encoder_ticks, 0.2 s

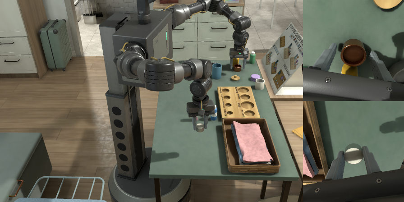R joints 118 47 -121 129 -71 8 -130, 419 -313 152, 0 0 -100, -87 -49 0, 37. L joints 99 64 -121 99 -67 0 52, 454 496 28, 0 0 -100, -95 -31 0, 68. Torso joints 728. Base. Camera 696 -1444 1081, -34 76 -56, 93 37 -6
3386,2582,677,3519,1241,2142,564,37,3171,2777,672,3174,1290,2052,2638,68,728,0,0,2048

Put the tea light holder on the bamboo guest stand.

3386,2582,677,3519,1241,2142,564,34,3170,2776,672,3174,1290,2052,2638,63,728,0,0,2048
